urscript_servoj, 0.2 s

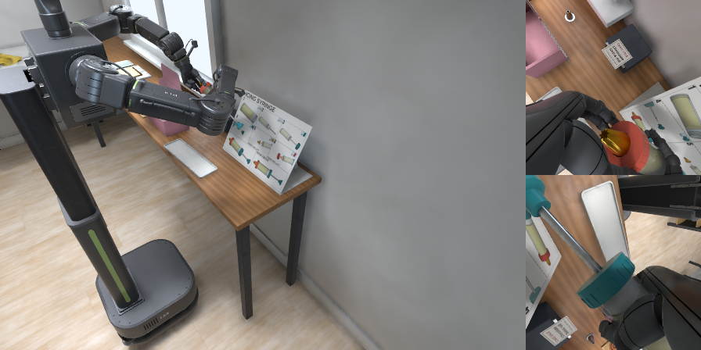R joints 64 34 -72 92 -88 66 30, 536 -29 1113, 53 64 -56, -78 12 -62, 0, tips 13 31 102, 17 49 104, 4 35 98, -11 41 100, -23 53 91. L joints 93 37 -101 117 -109 64 1, 493 15 1180, 28 -77 -57, -14 -62 77, 45, tips 12 -7 104, 20 -65 105, 5 -63 105, -9 -36 47, -18 -35 43. Torso joints 929. Base. Camera -60 -1092 1725, 47 60 -64, 79 -61 0
servoj([1.1124, 0.5950, -1.2637, 1.6071, -1.5291, 1.1537, 0.5177]) # right
rq_move(255) # right
set_thumb([0.013, 0.031, 0.102]) # right
set_index([0.017, 0.049, 0.104]) # right
set_middle([0.004, 0.035, 0.098]) # right
set_ring([-0.011, 0.041, 0.100]) # right
set_little([-0.023, 0.053, 0.091]) # right
servoj([1.6295, 0.6380, -1.7541, 2.0362, -1.8945, 1.1215, 0.0164]) # left
rq_move(114) # left
set_thumb([0.012, -0.007, 0.104]) # left
set_index([0.020, -0.065, 0.105]) # left
set_middle([0.005, -0.063, 0.105]) # left
set_ring([-0.009, -0.036, 0.047]) # left
set_little([-0.018, -0.035, 0.043]) # left
set_torso([0.929])
set_base([0.000, 0.000, 0.0000])

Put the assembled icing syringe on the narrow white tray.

servoj([1.1170, 0.5907, -1.2675, 1.6069, -1.5232, 1.1690, 0.5130]) # right
set_thumb([0.012, 0.052, 0.093]) # right
set_index([0.017, 0.038, 0.100]) # right
set_middle([0.003, 0.035, 0.098]) # right
set_ring([-0.011, 0.042, 0.101]) # right
set_little([-0.022, 0.052, 0.091]) # right
servoj([1.6289, 0.6457, -1.7540, 2.0494, -1.9044, 1.1164, 0.0187]) # left
rq_move(161) # left
set_thumb([0.004, -0.038, 0.097]) # left
set_index([0.019, -0.049, 0.102]) # left
set_middle([0.005, -0.050, 0.100]) # left
set_base([0.000, 0.000, -0.0001])
